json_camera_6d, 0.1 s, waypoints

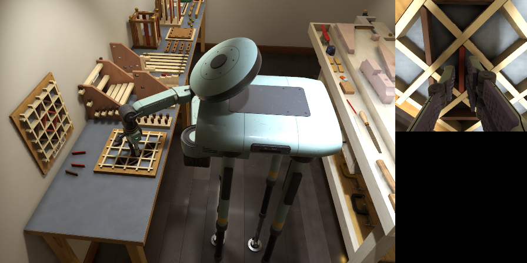R -315 100 1496, 1 74 68, -63 -52 58, 16. Base. Camera 1133, -1 -74 -68
{"arm": {"position": [-0.315, 0.100, 1.496], "rotation": [-0.780, 0.429, -0.456, -0.626, -0.523, 0.578], "gripper": 0.016}, "base": [0.000, 0.000, 0.000]}

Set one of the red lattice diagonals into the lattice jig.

{"arm": {"position": [-0.329, 0.090, 1.482], "rotation": [-0.716, 0.473, -0.514, -0.698, -0.484, 0.528], "gripper": 0.017}, "base": [0.001, -0.001, 0.000]}
